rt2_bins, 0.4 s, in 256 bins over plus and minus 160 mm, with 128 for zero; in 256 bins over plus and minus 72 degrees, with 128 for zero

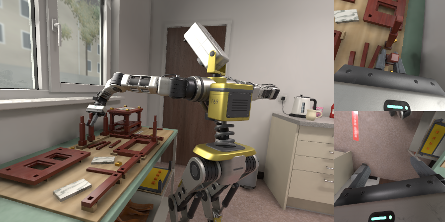R 300 -340 245, 0 0 -100, 20 98 0, 110. L 396 604 136, -51 40 -76, 61 79 0, 19. Base. Camera -620 567 357, 90 -41 -13, -40 -91 5

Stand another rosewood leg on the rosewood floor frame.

0 128 128 128 128 128 128 0 122 96 149 127 121 142 254 128 128 128
